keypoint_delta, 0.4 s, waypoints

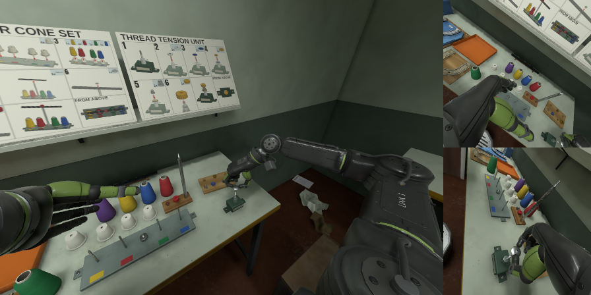R 55 431 422, -5 100 -7, -99 -4 11, 8, tips 18 30 107, 18 62 109, 6 43 69, -10 41 61, -21 40 55. L -208 216 198, 43 58 69, 90 -36 -25, 96, tips 15 12 123, 21 -106 124, 4 -106 125, -13 -107 122, -28 -104 102. Base. Camera 1321, 0 50 86, 100 0 0

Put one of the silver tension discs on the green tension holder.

R500506501495499500504500499t500502499i500496499m500500500r500500500l500500500 L500500500500500500500500500
